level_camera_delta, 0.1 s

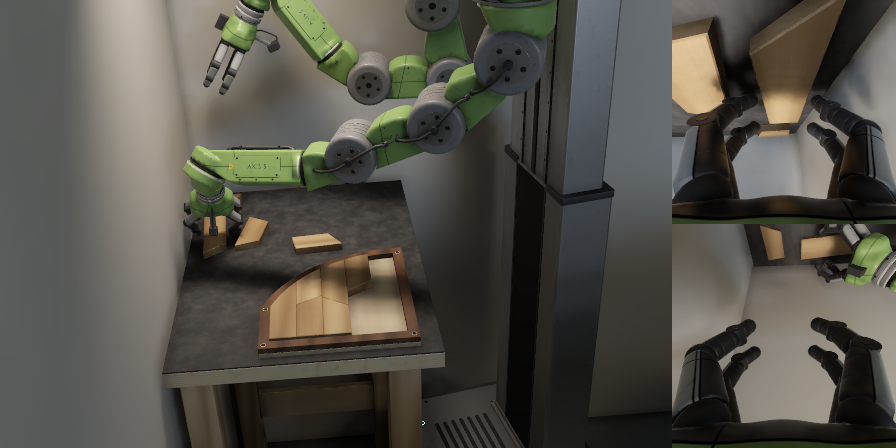R -297 581 1726, -52 85 -2, 4 0 -100, 60, tips 18 -38 147, 18 38 147, -18 38 147, -18 -38 147. L -328 875 1607, -13 81 58, -99 -7 -12, 58, tips 19 37 147, 18 -37 147, -18 -37 146, -18 37 147. Base. Camera 910, -3 49 87, 100 6 0

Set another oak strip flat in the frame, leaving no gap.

R500500500500500500501t500500500i500500500m500500500r500500500 L500507500500500500474t500488500i500512500m500512500r500488500 B500500500
